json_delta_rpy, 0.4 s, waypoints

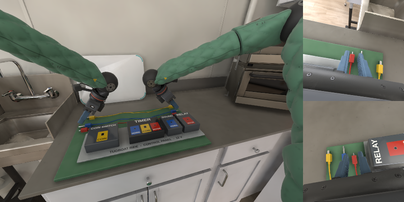R 642 -352 82, -3 -64 -77, -100 2 3, 24. L 671 109 81, 4 64 -77, 100 -9 -3, 22. Camera 148 -35 388, 84 -31 -44, -34 -94 0

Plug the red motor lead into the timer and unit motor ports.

{"right": {"position": {"x": 0.6, "y": 0.7, "z": -5.8}, "rotation": {"roll": -0.4, "pitch": -1.8, "yaw": -2.2}}, "left": {"position": {"x": 0.5, "y": 0.3, "z": -4.3}, "rotation": {"roll": 0.5, "pitch": -1.7, "yaw": 2.0}}}
